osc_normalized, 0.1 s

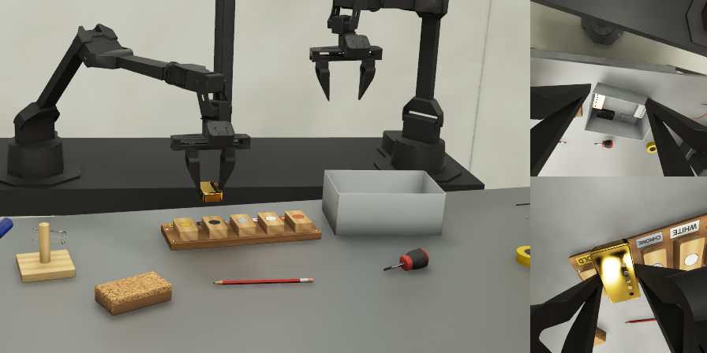R 482 -108 942, 11 0 -99, -9 100 -1, 37. L 300 198 1085, 1 4 -100, 0 100 4, 66. Camera 2098 -296 1508, -93 17 -31, 17 99 5

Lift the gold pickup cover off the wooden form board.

[-0.108, 0.098, 0.001, -0.005, 0.001, -0.017, 0.19, 0.000, 0.000, 0.000, 0.000, 0.000, 0.000, -1.00]
